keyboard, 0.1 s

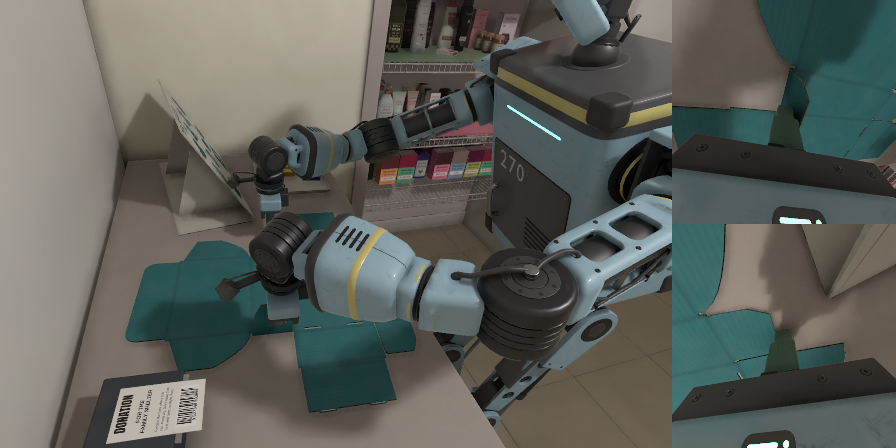R -123 587 814, 0 100 3, -19 -3 98, 0. L -60 541 485, -5 97 23, -19 -23 95, 0. Base. Camera 1459, 4 56 82, 100 -7 0

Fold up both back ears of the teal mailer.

L> a2 f8 w10 k2
